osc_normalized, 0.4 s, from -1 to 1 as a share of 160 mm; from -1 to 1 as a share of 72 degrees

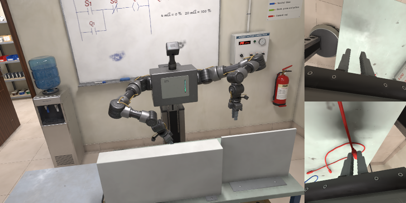R 396 -83 49, -13 47 -88, -96 -26 0, 10. L 400 360 211, 0 0 -100, 100 0 0, 24. Base. Camera 1724 -261 960, -92 4 -39, 8 99 -9

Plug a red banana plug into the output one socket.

[0.432, -0.337, 0.362, -0.028, 0.001, -0.389, 1.00, 0.000, 0.000, 0.000, 0.000, 0.000, 0.000, 0.56, 0.000, 0.000, 0.000]
